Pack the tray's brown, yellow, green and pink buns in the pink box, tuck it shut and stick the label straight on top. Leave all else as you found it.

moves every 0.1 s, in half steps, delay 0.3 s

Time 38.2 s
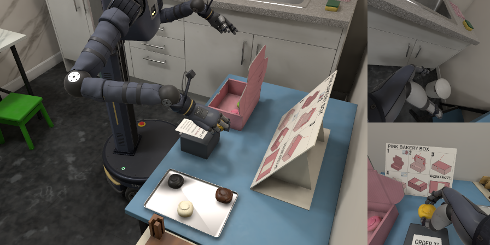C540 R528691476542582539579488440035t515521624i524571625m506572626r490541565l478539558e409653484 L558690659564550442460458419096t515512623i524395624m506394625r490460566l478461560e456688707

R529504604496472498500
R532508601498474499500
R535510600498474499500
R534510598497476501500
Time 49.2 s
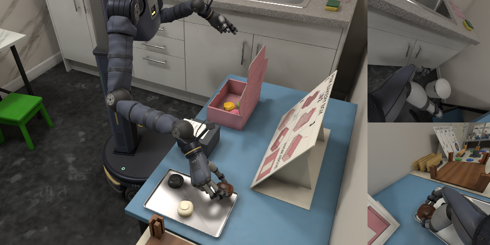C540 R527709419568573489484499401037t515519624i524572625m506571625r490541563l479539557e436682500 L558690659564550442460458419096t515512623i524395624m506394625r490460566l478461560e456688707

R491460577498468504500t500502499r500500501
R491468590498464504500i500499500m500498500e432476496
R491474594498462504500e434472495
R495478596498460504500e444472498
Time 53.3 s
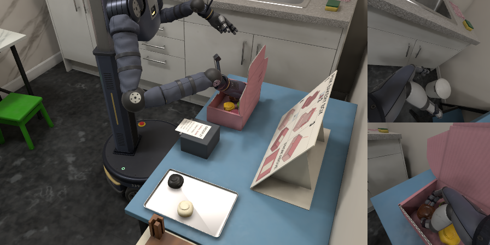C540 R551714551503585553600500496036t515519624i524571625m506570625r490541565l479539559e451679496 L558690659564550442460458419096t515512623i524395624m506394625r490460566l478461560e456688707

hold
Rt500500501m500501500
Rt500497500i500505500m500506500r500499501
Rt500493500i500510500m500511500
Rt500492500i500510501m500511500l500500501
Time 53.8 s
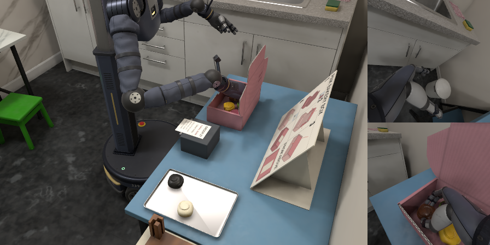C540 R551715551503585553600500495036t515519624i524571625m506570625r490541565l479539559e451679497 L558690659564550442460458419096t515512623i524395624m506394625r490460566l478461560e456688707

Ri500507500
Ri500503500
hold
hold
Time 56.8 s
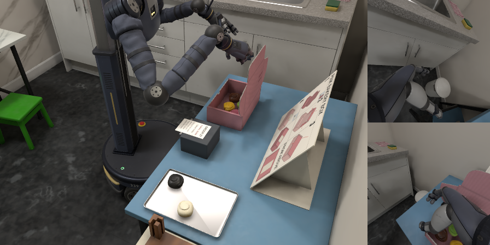C540 R553678568504585553600500493057t515510625i524583625m506583625r490540566l479539560e471676501 L559690656563550441458458420096t515512623i524395624m506394625r490460566l478461560e457688707

L499500497 B485501430
B484501427
B484501425
R498500499 L500500500 B485501427
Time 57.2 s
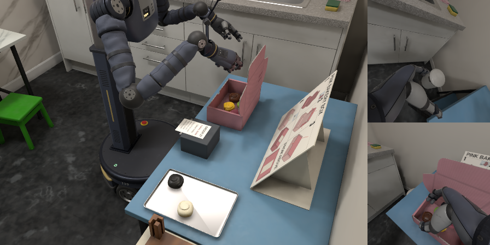C540 R539678549513585551597500476057t515510625i524583625m506583625r490540566l479539560e449676498 L559690635552550431445458428096t515512623i524395624m506394625r490460566l478461560e467688703

B486501432
R502500501 B487501440
B489501451
L501500503 B492501464
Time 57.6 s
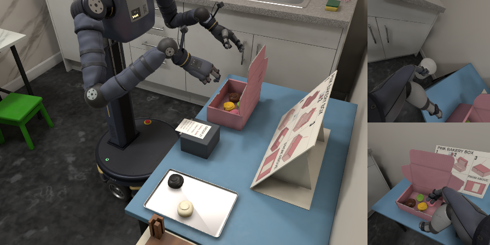C540 R516678530524585547590500456057t515510625i524583625m506583625r490540566l479539560e417676499 L555690609536550421430458442096t515512623i524395624m506394625r490460566l478461560e480688695

L501500503 B495500478
R504502502
L503500503
hold
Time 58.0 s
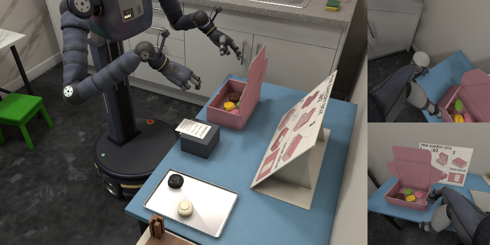C540 R500678520530585544583499444057t515510625i524583625m506583625r490540566l479539560e396676504 L550690594525550417423458452096t515512623i524395624m506394625r490460566l478461560e488688688

L500500500
R500498500
hold
hold
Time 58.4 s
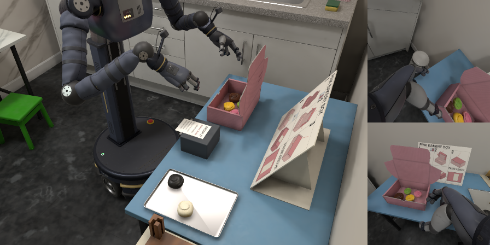C540 R500678520530585543582500443057t515510625i524583625m506583625r490540566l479539560e394676505 L550690593524550417423458452096t515512623i524395624m506394625r490460566l478461560e488688688

R502500501t500501500i500499500m500499500 Lt500499500i500501500m500501500
R505504502t500505500i500495500m500495500 L502496496501502498500t500491501i500512501m500509500
R513508506499498502500 L506492492500506496500t500489501i500515501m500512500
R525516513497496501500t500505500i500495500m500495500 L512484483500512491500t500485501i500513500m500512500
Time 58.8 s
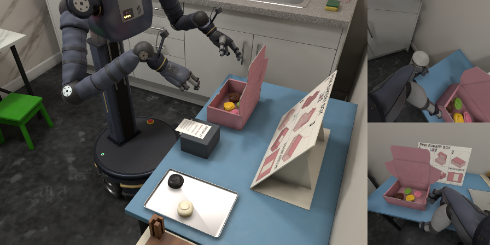C540 R500678520530585543583500444057t515510625i524583625m506583625r490540566l479539560e395676505 L550690593524550417423458452096t515512623i524395624m506394625r490460566l478461560e488688688

R540526519495496502500t500504500i500496500m500496500 L519476476501518487500t500488500i500511500m500512500
R554534526495494502500t500501500i500499500m500499500 L525470467501522483500t500487500i500512500m500512500
R565542531494492504500t500506499i500497500m500497499r500501498l500500498 L528464462500526480500t500486500i500513500m500512500
R569546532494490504500t500501500i500499500m500499500r499500500l500499500 L529458458501530478500t500488500i500505500m500512500e563472501
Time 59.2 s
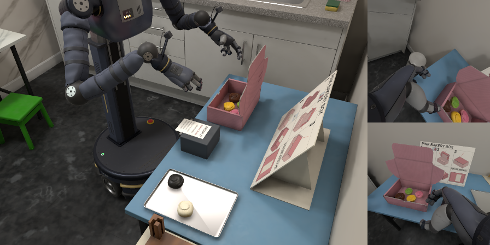C540 R504681522529586543584500445047t515515625i524577625m506577625r490540566l479539560e398677506 L551687591521549416418462457075t515499624i524410625m506406625r490460566l478461560e491687688

R569542532494492504500t500505499i500497499m500497499r500500499l500500499 L532456457501532478500t500496500i500505500m500505500e567466501
R558536527494494504500t500499500i500501500m500501500r500500502l500500501 L532458457501530478500t500498500m500505500e563466497
R545528522495494502500i500501500r500500501 L530458456501530478500t500499500m500501500
R529520515 L530456456501530477500t501488498i499506499m500507498r500499498l501500498
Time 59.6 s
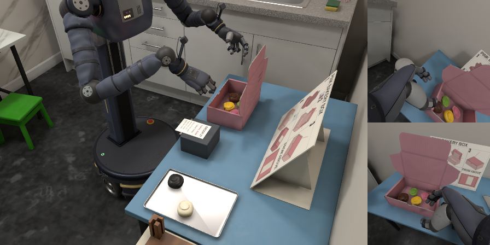C540 R518690529523588541587500451041t515519624i524575625m506575625r490540565l479539559e410679510 L557679582511548413406476475047t515484624i524422625m506421625r490460566l478461560e502683688

R516512509 L531456455501532477500t500498500i500502500m500502500r500499500l500500499
R507506503 L531456455501532478500i500499500m501500500
R502502501500500500500 L531456455501530478500r500500501l500500501
L530456456501530478500m500499500
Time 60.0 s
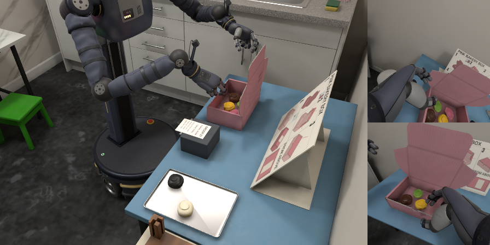C540 R527696533520590539589500454042t515519624i524575625m506576625r490540566l479539560e420679514 L564670572499548412400492498037t516478624i523427625m506426624r490460565l479461559e515676686

L530456456501530478500
L532458457501530478500
L530460456501530478500
L527464464500526480500
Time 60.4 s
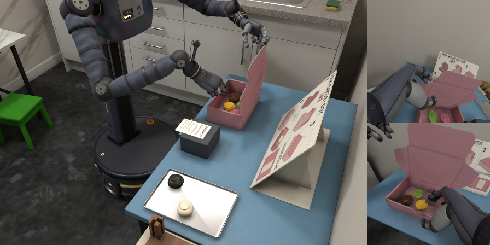C540 R528696533520590539589500454042t515519624i524575625m506576625r490540566l479539560e420680514 L570660562486550415403509521041t515481624i524425625m506425625r490459566l479461560e528666682

L519470471500520485500
L513480480500512491500
L507488488500508496500
L502494495499504497500
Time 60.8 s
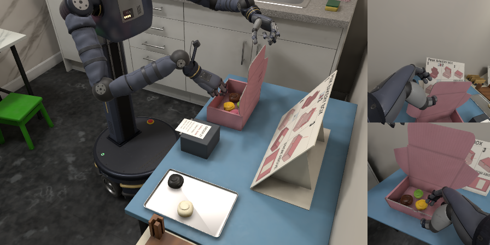C540 R528696533520590539589500454042t515519624i524575625m506576625r490540566l479539560e420680514 L576652554477553419411523540042t515481624i524425625m506425625r490459566l479461560e537657676

hold
hold
hold
R501508498t500505500i500496500m500496500 L497506492t500495500i500505500m500504500
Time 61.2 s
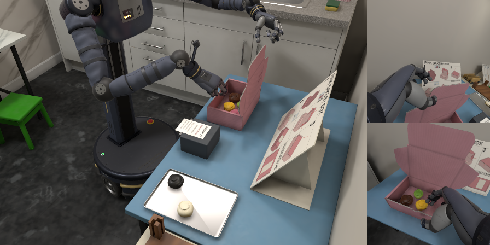C540 R528696533520590539589500454042t515519624i524575625m506576625r490540566l479539560e420680514 L577650551474554420414526545042t515481624i524425625m506425625r490459566l479461560e540654672

R502518496 L495512481e502504486
R502534496i500496500 L490520467t500495500m500504500
R501544498t500504500i500496500m500496500 L489524460t500495500i500505500m500504500
R500538500t500503500i500496500m500496500 L489522465t500496500m500504500
R500524500t500503500i500496500 L493514477t500496500i500505500m500504500
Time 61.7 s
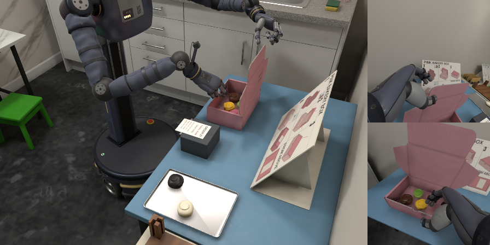C540 R528698533520590539589500454036t515522624i524573625m506573625r490540566l479539560e420680515 L577651549474554420414526545035t515478624i524428625m506427625r490459566l479461560e540655671

R500512500498500499500t500504500i500496500m500496500 L496506489t500496500i500505500m500504500
Ri500496500m500496500 Lt500496500i500505500m500504500
Rt500504500i500496500 Lt500496500i500505500m500504500
Rt500504500i500496500m500496500 Lt500496500i500505500m500504500
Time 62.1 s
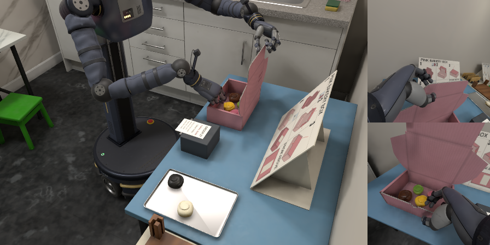C540 R528706532520590539589500454028t515526624i524568625m506568625r490540566l479539560e418682517 L574656542474554420414526545026t515473624i524433625m506432625r490459566l479461560e539659665

Rt500504500i500496500m500496500 Lt500496500i500505500m500504500
Rt500504500i500496500 Lt500496500i500505500m500504500
Rt500504500i500496500m500496500 Lt500495500i500505500m500504500
Rt500504500i500496500m500496500 Lt499495500i500505500m500504500
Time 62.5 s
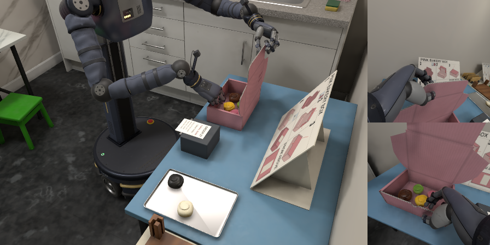C540 R528707533520590539589500454019t515530624i524563625m506564625r490540566l479539560e418682517 L574656542474554420414526545015t515469624i524439625m506437625r490459566l479461560e539659664

Rt500504500i500496500m500496500 Lt499495500i500505500m500504500
Rt500504500i500496500m500496500 Lt500499500i500501500m500505500
Rt500504500i500495500m500496500 Lt500500499m500505500
Rt500499500i500495500m500496500 Lm500505500
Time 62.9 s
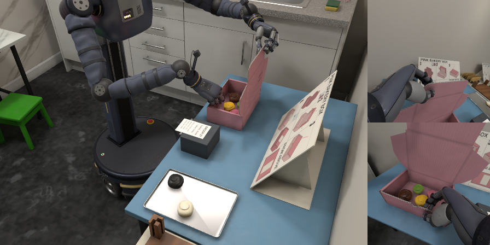C540 R528707533520590539589500454009t515535624i524558625m506559625r490540566l479539560e418682517 L574656542474554420414526545005t515464625i524445626m506442625r490459566l479461560e539659664

Rt500499500i500495500m500496500 L498500499499500497500t500493498i499505498m500501499
Ri500499500m500496501 L497500501497500492500t501482494i498510496m500504496r500500497l500500498
Rt501512497i498495498m500497498r500500499l500500499 L494500504492500483500t503473489i497515494m499508494l501500497
Rt502523491i497491495m499493495r500500497l501500497 L490502507488500477500t503472487i496516493m499510494r500500497
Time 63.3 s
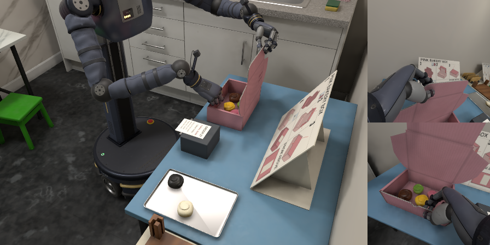C540 R528706533520590539589500454002t515537625i524554626m506555625r490540566l479539560e418682517 L574656542474554420414526545002t515464624i524445626m506447625r490459566l479461560e539659664

Rt503530487i497487494m499490493 L486502507486500472500m499509496r500500497l501499497
Rt503526487m499489493r500500497 L486502507484500467500i494517493m500508496r500500497
Rt503526488i496486493m499488493r500500497l501500497 L486504507482500466500l500500498
L487506505482500466500t501474488i495518492m501507496r500500497l500500498
